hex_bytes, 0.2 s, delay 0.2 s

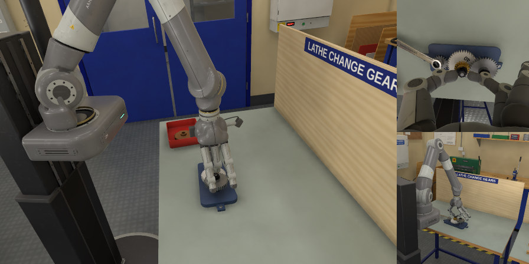R 2 539 693, 0 100 -1, 19 -1 -98, 19, tips 0 -22 158, 30 125 157, 0 20 160, -30 125 157. Base. Camera 619, -4 51 86, 100 9 0

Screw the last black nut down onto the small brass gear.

8137FD8057F4802254DFB800800800800800800800800800800800800800800800
